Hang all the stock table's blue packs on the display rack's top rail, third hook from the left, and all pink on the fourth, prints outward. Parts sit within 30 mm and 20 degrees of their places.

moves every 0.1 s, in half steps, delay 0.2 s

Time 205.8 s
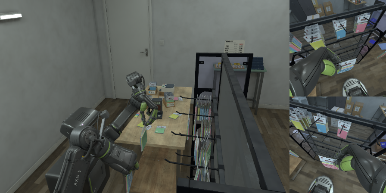C524 R476633407499587549596514476000t516541624i525552626m507554625r490543556l478542551e430643342 L493634480477588457404486524000t515461623i524449625m506449625r490457556l478458551e482644560

hold
hold
hold
hold
hold
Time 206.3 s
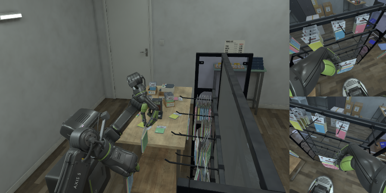C524 R476633406499588548596514476000t516541624i525552626m507554625r490543556l478542551e430643341 L494634479477587457404487524000t515461623i524449625m506449625r490457556l478458551e482644559

hold
L496498501
hold
hold
hold
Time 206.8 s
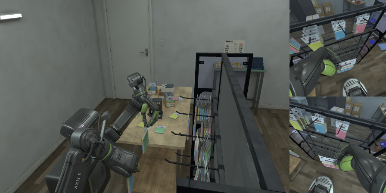C524 R477633406499588548596514476000t516541624i525552626m507554625r490543556l478542551e430643341 L494634479477587457404486524000t515461623i524449625m506449625r490457556l478458551e482644559

hold
R512494499 L510492489
R526488498 L523486478
R540484496 L537480466
R550480496 L545476458
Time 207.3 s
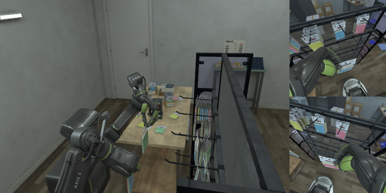C524 R479632406499588548596514476000t516541624i525552626m507554625r490543556l478542551e432643342 L495633478477587457404486524000t515461623i524449625m506449625r490457556l478458551e484642557

R557480496 L546474454
R555480497 L546474454
R552478495500502498500 L547474456
R550476496t503513495 L545474458500502500500
R543482498 L537478464
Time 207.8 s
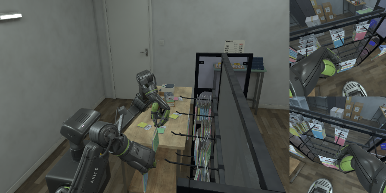C524 R493628405499588548596514476000t516541624i525552626m507554625r490543556l478542551e440639348 L509627466477588458404486524000t515461623i524449625m506449625r490457556l478458551e489637543

R531488499 L527484475
R515492501 L513490486
hold
hold
Li499504499m500505498
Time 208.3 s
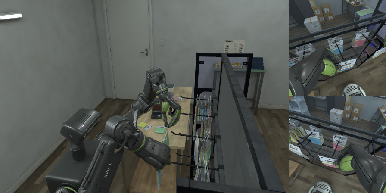C524 R503624404500588548596514476000t516541624i525552626m507554625r490543556l478542551e444637352 L517623459476588458404485525000t515461623i524449625m506449625r490457556l478458551e490634535

hold
hold
R500498500
R500498500 L499498502
L499498502
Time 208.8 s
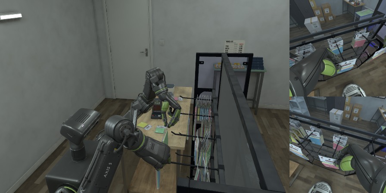C524 R502624404500588548596514475000t516541624i525552626m507554625r490543556l478542551e444638352 L517623459476588458404486525000t515461623i524449626m507449625r490457556l478458551e490634535

hold
hold
hold
hold
hold
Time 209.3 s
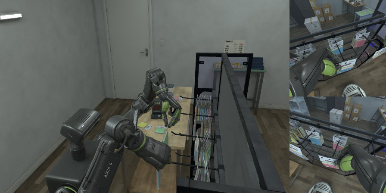C524 R503624404500588548596514475000t516541624i525552626m507554625r490543556l478542551e444638352 L517623459476588458404486525000t515461623i524449626m507449625r490457556l478458551e490634535

hold
R508506498 L505506497e500502502
R515512494 L515512492498500499500e504506501
R519514493 L519514493e506508501
R517514494 L517512496
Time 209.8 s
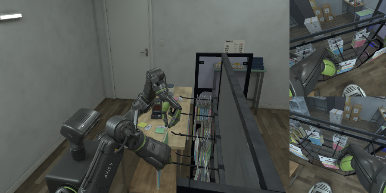C524 R504625404500588548596514475000t516541624i525552626m507554625r490543556l478542551e444638352 L518624458476588458404486525000t515461623i524449626m507449625r490457556l478458551e491635535

R514512497 L514510497
R512510497 L512510497
R513510495e501504498 L514510499
R515510494 L516512500i500502499m499507496
R510506498 L510508500
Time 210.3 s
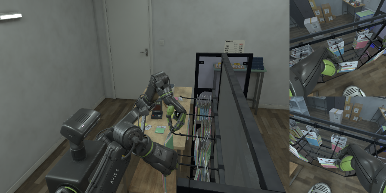C524 R509629402500588548596514475000t515541624i525551625m507555625r490543556l478542551e446641351 L522627457477587457404487525000t514461623i523450625m507448626r490457556l478458551e492637535

hold
hold
hold
hold
Li498504499m499506498
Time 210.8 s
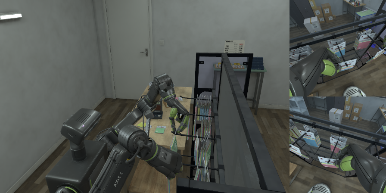C524 R511631401500588548596514475000t516542624i525552625m507555625r490543556l478542551e446641351 L525629457477587457404487525000t514461623i524449625m507449625r490457556l478458551e493637535

Rt504512496m499493497
hold
hold
R496498501
hold
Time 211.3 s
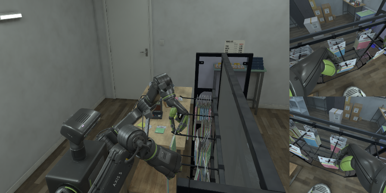C524 R511631401500588548596514475000t516541624i525552625m506554625r490543556l478542551e446641351 L525629457477587457404487525000t514461623i523449626m506450626r490457556l478458551e493637535

R500500498500502500500 L502498501500498500500
R505502495500504500500 L508502500500496498500
R517502492499512496500 L518502498501488494500
R527500491498524490500 L527502493500476490500
R531500492495530487500 L531500490499470488500
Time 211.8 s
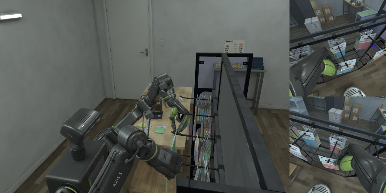C524 R512631400501588548595513473000t516541624i525552625m506554625r490543556l478542551e446641351 L527630456479587456403488522000t514461623i523449626m506450626r490457556l478458551e493638535

R533500492495530487500 L531500490499472488500
R539500491496520493500i497493497m499495498 L536498489500480490500
R544500487499508496500 L543500490t502489497i499505498m499506497
R550502486 L549502488
R548502486 L548502486
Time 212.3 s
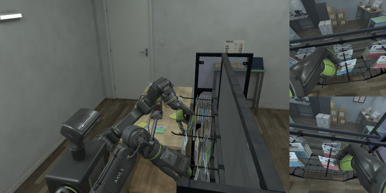C524 R523631398519588543588504453000t516541624i524552625m506554625r490543556l478542551e448640353 L537630454497588453400497501000t514461623i523449626m506450626r490457556l478458551e493636531

R540502486 L540500488
R528500489 L529500491
R515498492e504494509 L513498495
Re499494504
Rt502513495i499494498 L498498499
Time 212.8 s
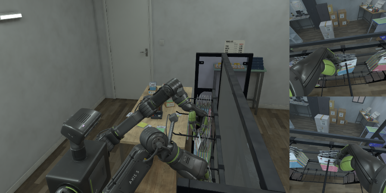C524 R534632395519588543588504453000t516541625i524552625m506554626r490543556l478542551e452640357 L548631451496588453400496501000t515461624i524450626m506450626r490457556l478458551e495637525

R495498497500502500500
hold
hold
hold
hold
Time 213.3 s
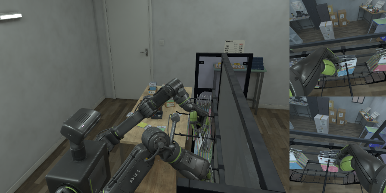C524 R535632395520588543588504452000t516541624i524552626m506554626r490543556l478542551e452640357 L549631451497588453400497501000t515461624i524449626m506450626r490457556l478458551e495637525

L495498497
L495498495
hold
hold
Rt501513496m500494497
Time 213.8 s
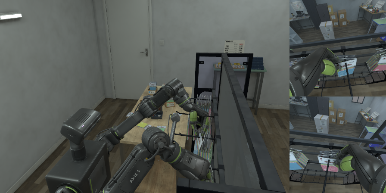C524 R535632395520588543588504452000t516541624i524552626m506554626r490543556l478542551e452640357 L549631451497588453400497501000t515461624i524449626m506450626r490457556l478458551e495637525

Rt501511496m500495497 Lt501490497i499503499m500505497
R496500499t500505498i499498499m500498498 L495498497t501495499i500501500m500502499
R492498500t500499500i500501500m500501500 L491498498t500501500i500499500m500499500
R489498498t500497500i500503500m500503500 L489498498t500503500i500498500m500498500
R487498499t500496500i500504500m499505500 L488496501t500505500i500496500m500496500
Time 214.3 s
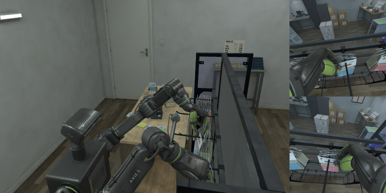C524 R534632395520588543588504452000t516540624i524552626m506555625r490543556l478542551e452640357 L548631451497588453400497501000t514461624i524448626m506449626r490457556l478458551e495637525

R487492497t500490500i501513500m500510500r500498502l500499502 L491492504t501510500i500490499m500487500r500501502l500501501
R490486494t499491500i500510500m500507500r500499504l500499503 L495486512t501510500i501484500m500489500r500502506l501502505e492490502
R488478486t499494500i499506500 L497478521t501504500i500490499m500492499r500501504l500502504
R484472483r500499506l501498504 L495470530i500494500r500503504l501502504
R458474488500496502500 L469476534500504502500i500499500r500502504l501501504
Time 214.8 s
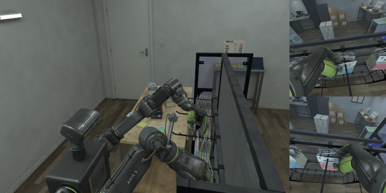C524 R532631393520588543588504452018t516531625i525564626m506564625r490541559l478541554e451639357 L547629452497588453400497501019t515472624i523439625m506437626r490459560l478460554e494635526

R426484500501490504500r500499505l501499503 L433484539501510504500l501501504
R401492510501486504500r500500502 L409492541499512506500t500499500l500500503
R395496515501484506500r500500502l500500502 L401496541499514506500r500499502
R398500519501486506500e461508466 L402504538502514508500e482508554
R403508524503486505500l500500502e459508469 L407512539502512508500
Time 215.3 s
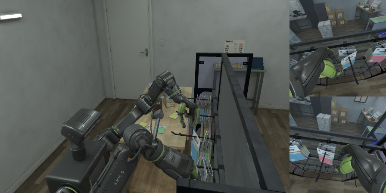C524 R515627393515588545591506459019t515530624i524564626m506564625r490540565l479539558e443640350 L532625462491588454400494507019t515470624i524436625m506436625r490461564l479461559e491636538

R406514529503486505500 L409518541501512506500
R408518535501486506500 L410522543501512506500
R412520536501488506500 L415522539501512506500
R419518532501488506500 L420522536501510506500
R434514524501490506500 L435516528501508506500
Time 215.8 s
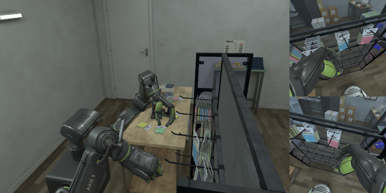C524 R490630400505588547595510470019t515530624i524563626m506564625r490540566l478539560e433643342 L507629472482588456402489518019t515470624i524436625m506436625r490460566l478461559e486640552

R451510518501492504500 L451510520501506504500
R472506511 L472506511500504502500
R489502505500498502500 L489502505
L498500500500502502500
hold
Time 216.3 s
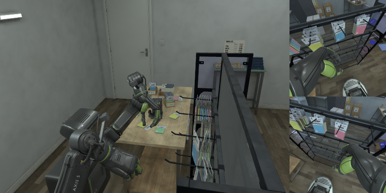C524 R476634405500588548596513476019t515530624i524563626m506564625r490540566l478539560e430644340 L494633478477588457404487523019t515470624i524436625m506436625r490460566l478461559e483643558

hold
hold
hold
R494496501 L495498503
hold
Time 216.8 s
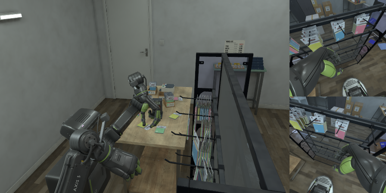C524 R476634405499588548596514476019t515530624i524563626m506564625r490540566l478539560e430644340 L495633478476587458404486524019t515470624i524436625m506436625r490460566l478461559e483643557

hold
hold
hold
B498503500
B495508501
B491514501
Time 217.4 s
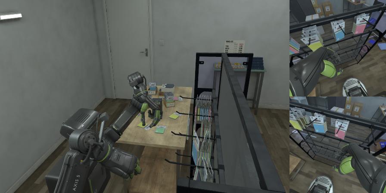C524 R476633405499587548596514476019t515530624i524563626m506564625r490540566l478539560e430644341 L494633478476588458404486524019t515470624i524436625m506436625r490460566l478461559e483643558

B487518502
B484523502
B481528503
L499498502 B478532503
B476536503
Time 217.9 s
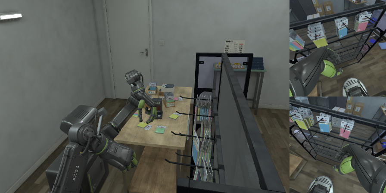C524 R471633418499588548596514477019t515530624i524563626m506564625r490540566l478539560e426644353 L489633491477588458404486523019t515470624i524436625m506436625r490460566l478461559e478643571

B473540503
B470544504
B468547505
B467550505
B464553505
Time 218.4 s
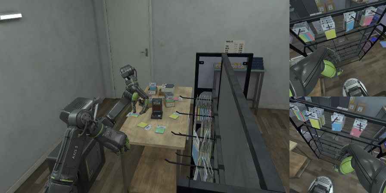C524 R463633444498587549597514478019t515530624i524563626m506564625r490540566l478539560e418644379 L480633518477588457404486522019t515470624i524436625m506436625r490460566l478461559e467643597

B462555505
B461558505
B460559505
B459560506
B458561506
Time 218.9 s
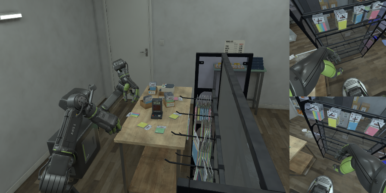C524 R450633479497587548597514480019t515530624i524563626m506564625r490540566l478539560e407644413 L466633553478587457403486520019t515470624i524436625m506436625r490460566l478461559e451643632

B458562506
B459561506
B459560506
B460559505
B461558505
